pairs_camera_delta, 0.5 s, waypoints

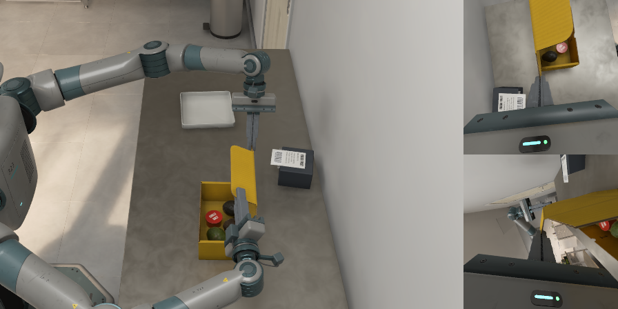R 21 106 1425, -7 -71 70, -46 64 61, 2. L 61 -26 1648, -4 93 37, -100 -2 -5, 2. Base. Camera 1316, 4 -72 -69

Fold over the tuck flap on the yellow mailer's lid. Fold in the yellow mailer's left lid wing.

R: position x=+1 y=+0 z=+0 rotation rx=+0.0 ry=+0.0 rz=+0.0 grip=+32 | L: position x=+0 y=+0 z=+0 rotation rx=+0.0 ry=-0.2 rz=+0.2 grip=-2 | base forward=+0 left=+0 turn_left=+0.0
